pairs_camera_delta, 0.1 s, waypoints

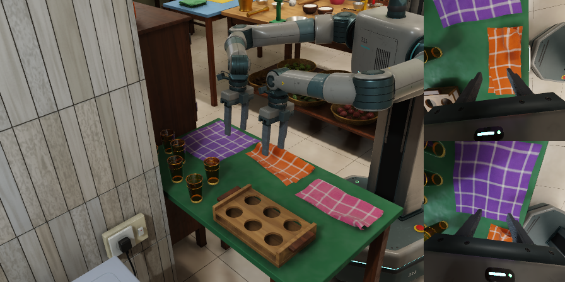R 92 -46 1633, -2 89 46, 76 -28 58, 72. L 218 27 1499, -2 89 46, 76 -28 58, 71. Base. Camera 1648, -7 -85 -52

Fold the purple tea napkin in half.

R: position x=-66 y=-28 z=+56 rotation rx=+1.7 ry=+0.8 rz=-1.6 grip=+10 | L: position x=-65 y=-27 z=+56 rotation rx=-1.0 ry=-0.6 rz=+1.6 grip=+11 | base forward=+0 left=+0 turn_left=+0.0
